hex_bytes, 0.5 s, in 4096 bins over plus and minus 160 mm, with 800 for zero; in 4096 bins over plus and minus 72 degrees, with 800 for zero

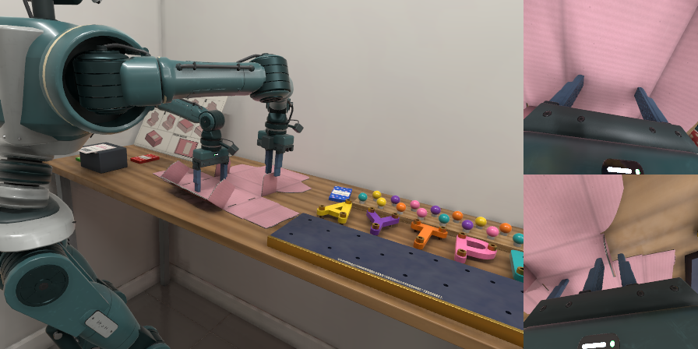R 56 326 1035, 0 100 -1, 71 0 -70, 26. L -140 393 1057, 0 100 0, -70 0 -72, 92. Base. Camera 408, 2 31 95, 100 -7 0

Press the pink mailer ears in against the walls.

8237FA92D800800800C3780080080080080080029E800800800
